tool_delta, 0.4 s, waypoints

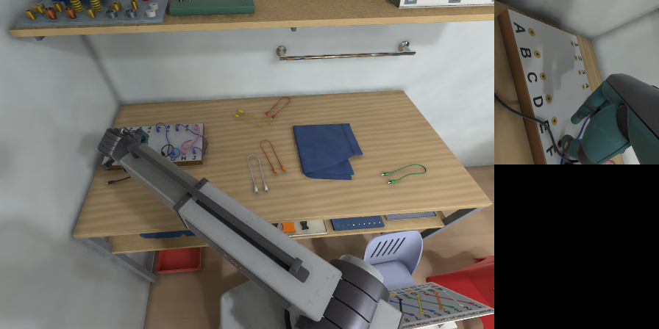R -382 680 570, 32 92 22, -57 0 82, 5, tips 15 31 122, 15 64 123, 6 36 87, -9 31 79, -18 32 70. Base. Head -5 53. Camera 1606, 0 80 60, 100 0 0

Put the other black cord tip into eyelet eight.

R533498487503548514499t500500500i500500500m500500499r500500499l500500500 B500500500
